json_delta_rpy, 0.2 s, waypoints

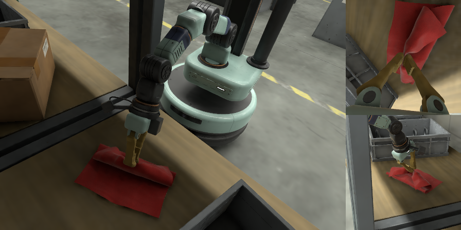R 552 27 59, 44 10 -89, -87 -19 -45, 2. Camera 807 231 510, -67 -32 -67, -53 83 15

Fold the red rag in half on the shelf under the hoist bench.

{"arm": {"position": {"x": 6.5, "y": 1.4, "z": -22.8}, "rotation": {"roll": -0.1, "pitch": -0.2, "yaw": 0.0}, "grip": 0.00}}
